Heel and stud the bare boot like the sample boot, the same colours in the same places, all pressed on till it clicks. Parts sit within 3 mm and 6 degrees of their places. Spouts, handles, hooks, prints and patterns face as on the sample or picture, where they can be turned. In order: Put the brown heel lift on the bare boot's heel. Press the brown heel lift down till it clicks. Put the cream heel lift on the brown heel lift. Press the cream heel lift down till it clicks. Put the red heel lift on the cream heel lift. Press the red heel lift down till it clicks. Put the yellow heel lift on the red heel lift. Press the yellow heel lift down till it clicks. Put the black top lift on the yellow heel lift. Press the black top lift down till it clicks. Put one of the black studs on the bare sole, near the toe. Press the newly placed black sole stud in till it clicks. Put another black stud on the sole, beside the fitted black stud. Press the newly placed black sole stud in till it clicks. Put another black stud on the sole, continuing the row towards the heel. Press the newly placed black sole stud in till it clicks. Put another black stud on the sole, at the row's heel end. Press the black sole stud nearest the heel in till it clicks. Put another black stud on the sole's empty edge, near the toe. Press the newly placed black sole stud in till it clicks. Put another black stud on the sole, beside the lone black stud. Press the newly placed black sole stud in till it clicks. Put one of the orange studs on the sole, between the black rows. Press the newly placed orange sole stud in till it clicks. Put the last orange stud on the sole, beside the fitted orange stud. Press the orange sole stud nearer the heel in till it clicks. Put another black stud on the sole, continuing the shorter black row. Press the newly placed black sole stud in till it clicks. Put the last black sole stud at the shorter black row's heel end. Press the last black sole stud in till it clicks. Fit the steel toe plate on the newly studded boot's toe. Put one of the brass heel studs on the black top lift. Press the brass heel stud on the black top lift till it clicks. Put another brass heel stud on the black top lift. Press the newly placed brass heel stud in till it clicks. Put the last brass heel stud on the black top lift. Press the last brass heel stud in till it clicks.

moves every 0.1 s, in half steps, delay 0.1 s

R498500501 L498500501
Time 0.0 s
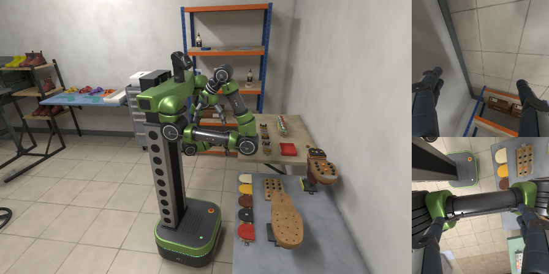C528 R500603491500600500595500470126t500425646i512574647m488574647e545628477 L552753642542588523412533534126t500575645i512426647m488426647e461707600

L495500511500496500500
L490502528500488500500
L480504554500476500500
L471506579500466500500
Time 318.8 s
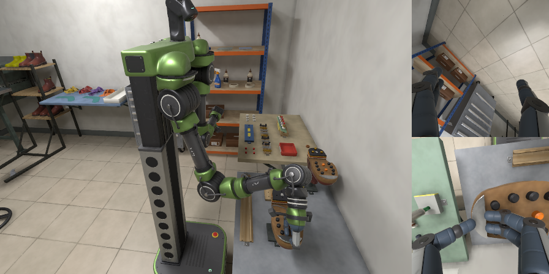C528 R566666373500600500517500599013t500484628i512515631m488515631e500648425 L506698632506588548421533449126t500575645i512426647m488426647e486652534

R496518502
R496524500t500509496i500493496
R496532500t500510495i500492496m500493497
R496538500t500512494i500491496m500491496
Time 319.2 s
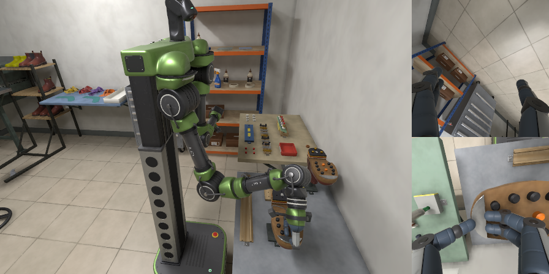C528 R566666373501600499517500599014t500484628i512515630m488515630e499648425 L506698632506588547421533449126t500575645i512426647m488426647e486652534

Rt500513493i500490496m500490496
hold
hold
R496524500
R494512501t500510496i500492498m500492497
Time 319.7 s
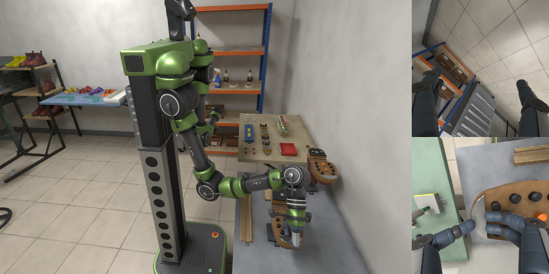C528 R566667373501600499517501599014t500484627i512515629m488515629e500648425 L506699632507588547421533449126t500575645i512426647m488426647e486652534

R496504500t500503499i500497499m500497499
R496498500t500499500i500501500m500501500
Rt500498500i500502500m500502500
R496496500
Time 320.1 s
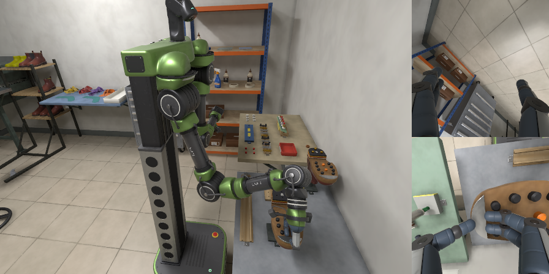C528 R566667372500600500517500599014t500484627i512515629m488515630e500648425 L506698632506588548421533449126t500575645i512426647m488426647e486653534

R495492503
R496488502t500500501i500501500
R498478501t500501500
R498470501t500500502i500500501m500500501
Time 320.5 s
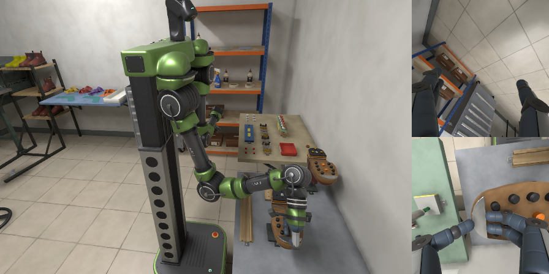C528 R566666373500600500517500599017t500482627i512516629m488516630e500648425 L506698632506588548421533449126t500575645i512426647m488426647e486652534

R501462506t500500501i500499501m500498500
R503460516500498500500t500500502i500500501m500500501
R514466544500492500500t500503499i500498499m500497499
R524476575500484500500t500500501i500500501m500501501
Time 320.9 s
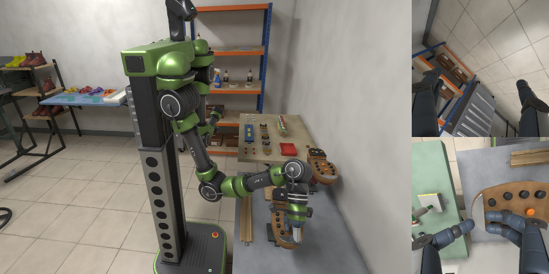C528 R566660374500600500516500599016t500482629i512516630m488516630e502647424 L506698632506588548421533449126t500575645i512426647m488426647e486652534

R536486605500480500500
R542492622500476500500i500501501
R544496630500476500500m500501500
R545498632500476500500
